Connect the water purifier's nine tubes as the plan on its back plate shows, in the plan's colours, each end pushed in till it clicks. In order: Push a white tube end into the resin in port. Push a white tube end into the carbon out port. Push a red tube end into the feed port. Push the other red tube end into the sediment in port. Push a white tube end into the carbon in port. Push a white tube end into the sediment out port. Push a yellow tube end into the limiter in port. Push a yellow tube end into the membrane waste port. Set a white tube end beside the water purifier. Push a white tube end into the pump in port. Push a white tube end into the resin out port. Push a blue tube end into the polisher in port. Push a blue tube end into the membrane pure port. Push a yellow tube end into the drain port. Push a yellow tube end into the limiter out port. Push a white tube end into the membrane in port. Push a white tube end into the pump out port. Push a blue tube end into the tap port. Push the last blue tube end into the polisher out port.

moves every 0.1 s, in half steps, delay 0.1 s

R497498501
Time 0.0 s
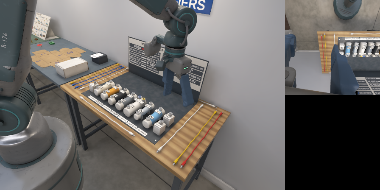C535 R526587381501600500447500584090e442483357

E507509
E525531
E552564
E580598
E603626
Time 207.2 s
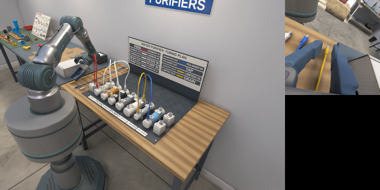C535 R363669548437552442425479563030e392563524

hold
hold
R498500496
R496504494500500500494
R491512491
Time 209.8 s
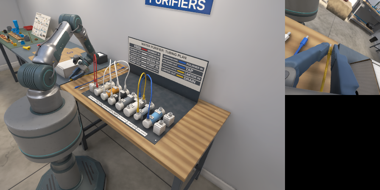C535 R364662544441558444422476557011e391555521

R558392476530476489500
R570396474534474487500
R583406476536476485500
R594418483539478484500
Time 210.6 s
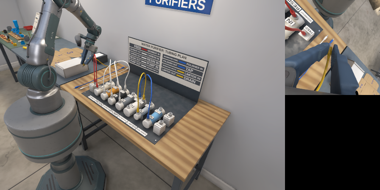C535 R400632540468590470406474522011e394518486

R635458509536494477500
R635458507534496477500
R637460502531498477500
R639460496528498478500
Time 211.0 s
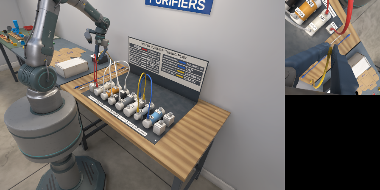C535 R428623541482598492402484514011e399513474

R637462486525500479500
R636462478522502478500
R633464464519502479500
R629468454517504483500
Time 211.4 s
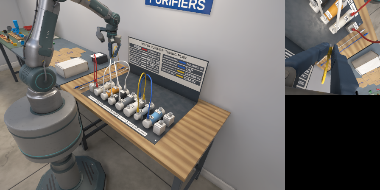C535 R455616537496600508401495512011e403510466

R623476441513506489500
R618484433509506493500
R609492424507508495500
R604496417510510497500
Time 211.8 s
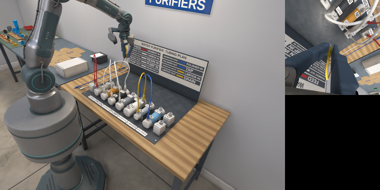C535 R482612522502599516401499517011e410511460

R598498412510510500500
R596498408510510500500
R597498407510510498500
R593496404509512496500
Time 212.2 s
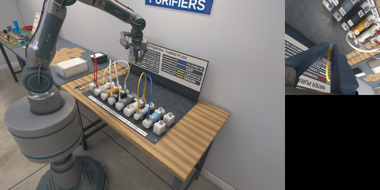C535 R502612503503597524403497524011e419513453

R591498399511512496500
R586500395511510495500
R579504390511510493500
R573506389510510493500
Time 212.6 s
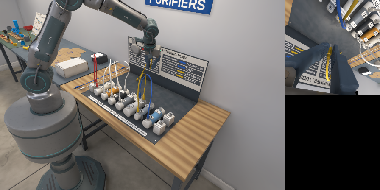C535 R518613484507595530404498530011e427516444

R561514384510510493500
R552522381512508492500
R537534380513508494500
R526542381511508496500
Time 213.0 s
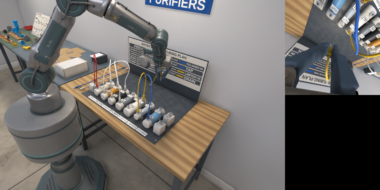C535 R530618459513592538406499535011e434519433

R513556384511508496500
R502564388513506495500
R488572395514506497500
R482576408512508497500
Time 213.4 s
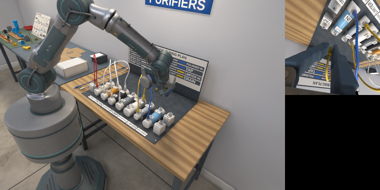C535 R531631436517587546408497539011e440525420

R482574430508506499500
R483568451506504498500
R488556473
R492546486502502499500
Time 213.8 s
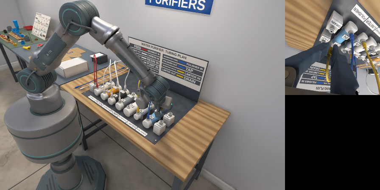C535 R529646424520584550409497542011e445531412

R496530495500502500500
R496520500
R496508502
hold
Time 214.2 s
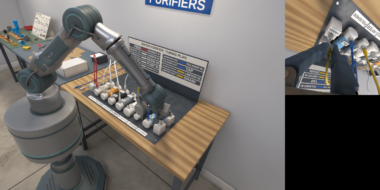C535 R528651423520584550410496543011e447533411

hold
hold
hold
hold
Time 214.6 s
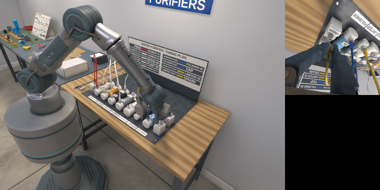C535 R528651424520584550410496543011e447533411

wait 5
R496498502
hold
R496496502
R496496502
hold
hold
R501502502501500502500
R503510503503500503500
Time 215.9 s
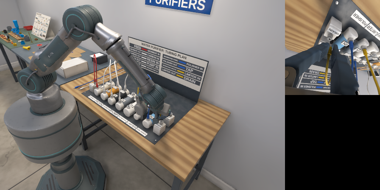C535 R528652424520584550410496543011e447533411

R505522502503500503500
R504530500503500503500
R502528499
R500524500
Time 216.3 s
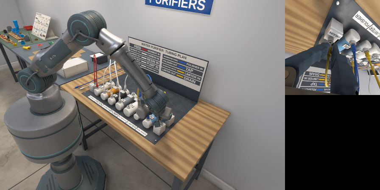C535 R530657424518584552410493542011e451538410

R498520501
R496526502
R498534501
R496536500
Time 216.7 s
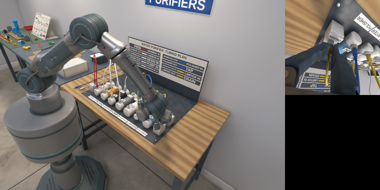C535 R530660424519583553409494542010e452540409

R497536499
R496526502
R496514502
R496502502
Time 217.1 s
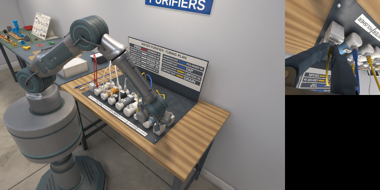C535 R530661424519583553409494542010e453541409

R496494502
R496490502
R496488502
hold
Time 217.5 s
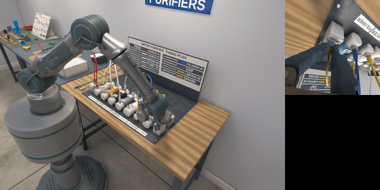C535 R530661424518584552410493542010e452540409

hold
hold
hold
hold
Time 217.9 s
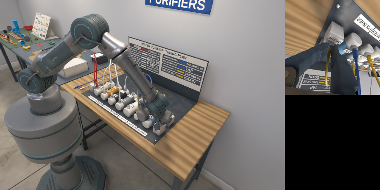C535 R530661424518584551410493543011e452539410

hold
hold
R496488502502500499519
hold
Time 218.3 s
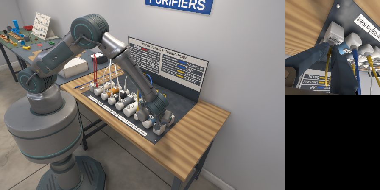C535 R530660424518584551410493543019e452539410

hold
hold
hold
R496498500
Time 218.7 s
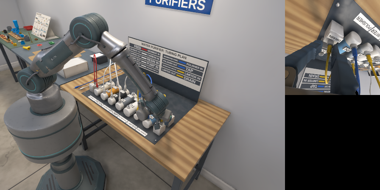C535 R530659424518584552410493543030e452539410

R491492495
R484484490
R481474482
R478466475
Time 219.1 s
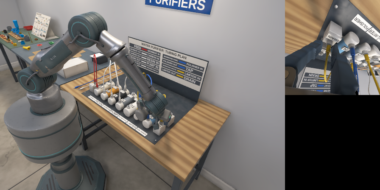C535 R528657422518584552410493543030e450537409

R476448471502506504500
R474424477502514510500
R485402496503528516500
R497392524504540525500
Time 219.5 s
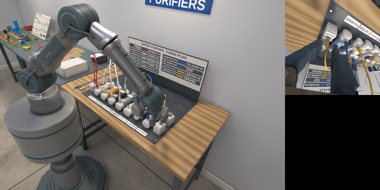C535 R524643417519584551415487552030e441528409

R509396551507548531500
R518408568508552533500
R523426579511552535500
R524442588512554536500
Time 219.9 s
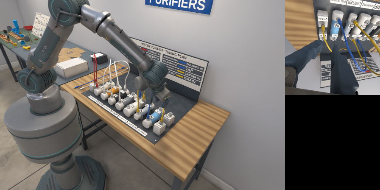C535 R527624430517585549444467576030e435522418

R523458592512554535500
R520472597514554535500
R520490600514552537500
R519504602514552539500
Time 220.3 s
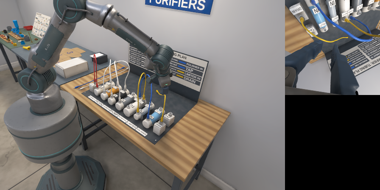C535 R532619450514585551486451586030e438522426

R515516605514552539500
R511524606513552541500
R510532605513552541500
R507542604512550541500
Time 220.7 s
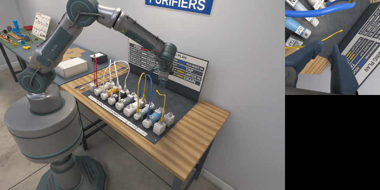C535 R536624472508584554533447578030e444528434

R504548604511550540500
R505552603509550541500
R502560600508552540500
R501568598509552539500
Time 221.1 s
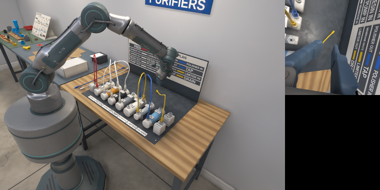C535 R537637496503582558576460552030e452536443

R499574593509550539500
R500580587508548537500
R499584575506544532500
R496584564504536525500
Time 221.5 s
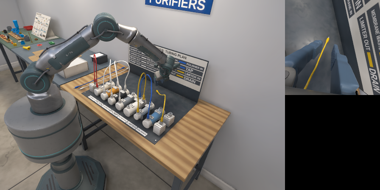C535 R537652511501579561594479526030e459548453

R494576546505524516500
R495564530503512509500
R497548513502506504500
R495532506
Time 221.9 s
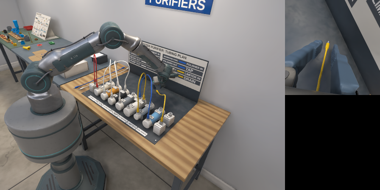C535 R537667519501578562598488514030e463558457

R496518502
R497508500
hold
hold
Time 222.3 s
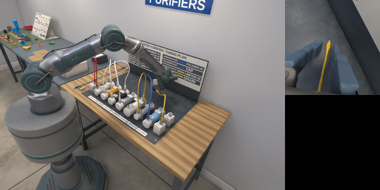C535 R537669519501578562598487514030e464559458

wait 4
R496498505
R495502506498498499494
R494508515498496499500
R492514521500496500493
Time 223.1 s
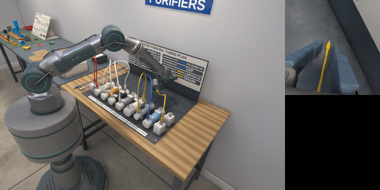C535 R537670520501579562598487515024e464560459

R491520521500496500500
R495524514500496500500
R497522508
R496520502
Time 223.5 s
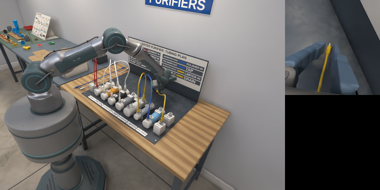C535 R536675524499579562598488518022e465565461

R496512499
R498506499
hold
hold
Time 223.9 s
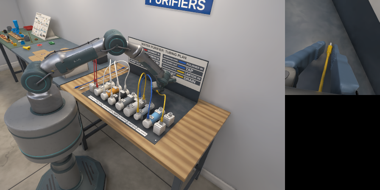C535 R536677524499578562598487518022e466566461

R497502500500500500478
hold
hold
hold
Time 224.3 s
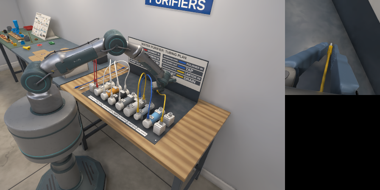C535 R536677524499578562598487518012e466566461

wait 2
R497500500
R497498500
R497488500
R498474499
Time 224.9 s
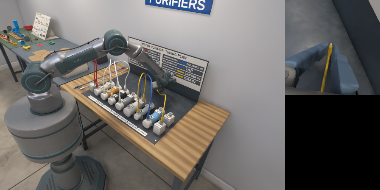C535 R536676524499578562598487518012e465565461

R495450496497500503500
R492430488493500505500
R483414470485502514500
R476404449476504522500
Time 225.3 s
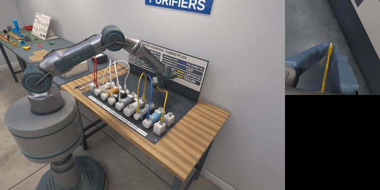C535 R534664521496581558598492518012e462557459

R474406428465510528500
R472416416457514529500
R470430411449518529500
R471442411445522529500
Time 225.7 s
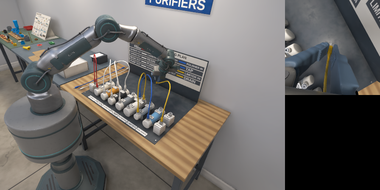C535 R529647505483592536599515507012e457547457

R474450408440530525500
R473456404435534520500
R474464403433538515500
R475474404430542511500
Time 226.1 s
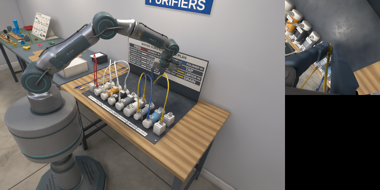C535 R523638483472596496592525469012e455545458

R476492407429544506500
R479510413430542503500
R482530431441536500500
R486542449454526498500
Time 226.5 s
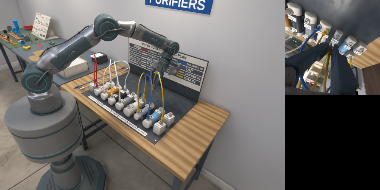C535 R520640469466588467580509440012e458550460

R489548470473514498500
R493546485487506497500
R496534495
R496522498
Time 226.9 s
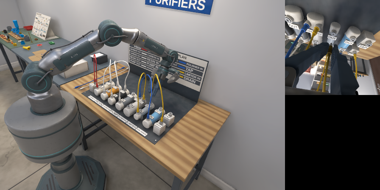C535 R519649464464584459575500434012e460556462

R497510500
R497504500
hold
hold
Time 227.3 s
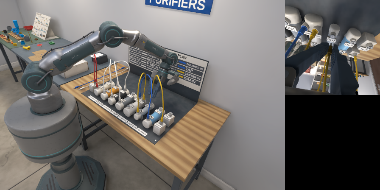C535 R519651464464584459575500434012e461556462

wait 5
R497500503499500498500
R498506504500500497500
R500512506500500494500
R500516506502500493500
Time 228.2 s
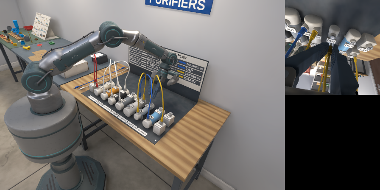C535 R520653465466585459575498434012e461556463

R498518504
R498520501
R497522500
R497522500
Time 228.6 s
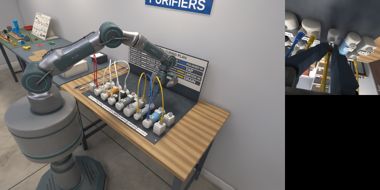C535 R520657465468585459575497434012e461558463

R497522500
R497526503
R497528503
R497534503
